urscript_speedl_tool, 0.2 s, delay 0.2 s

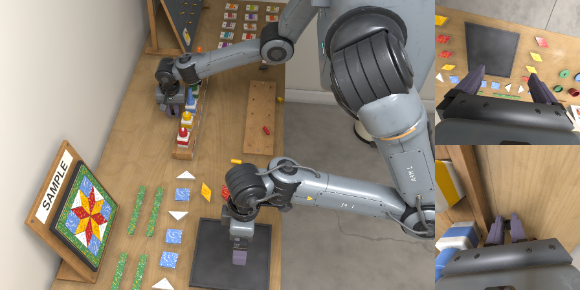R -155 1105 1153, 0 99 12, -100 0 0, 18. L 58 910 529, 0 100 0, -11 0 -99, 94. Base. Camera 1119, 0 74 67, 100 0 0

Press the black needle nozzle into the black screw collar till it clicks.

speedl(in_tool([-0.002, -0.002, -0.012, 0.00, 0.00, 0.00]), a=5) # right
rq_move(166) # right
speedl(in_tool([0.000, 0.000, 0.000, 0.00, 0.00, 0.00]), a=5) # left
rq_move(0) # left
set_base([0.000, 0.000, 0.00])
